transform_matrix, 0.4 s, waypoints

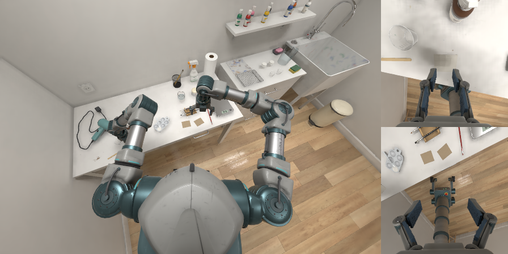R 451 -42 342, 0 0 -100, 0 -100 0, 96. L 363 462 76, 0 -1 -100, 60 -80 0, 36. Base. Head 2 64. Camera 57 4 968, 44 2 -90, 4 -100 0
right matrix: 1.000 0.000 -0.001 0.451 0.000 -1.000 -0.001 -0.042 -0.001 0.001 -1.000 0.342; gripper: 0.096
left matrix: 0.798 0.603 -0.003 0.363 0.603 -0.798 -0.007 0.462 -0.007 0.004 -1.000 0.076; gripper: 0.036
base: 0.000 0.000 0.000
head: 0.041 1.111

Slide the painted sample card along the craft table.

right matrix: 1.000 0.000 -0.002 0.450 0.000 -1.000 -0.001 -0.042 -0.002 0.001 -1.000 0.343
left matrix: 0.792 0.611 -0.004 0.374 0.611 -0.792 0.005 0.467 0.000 -0.006 -1.000 0.015
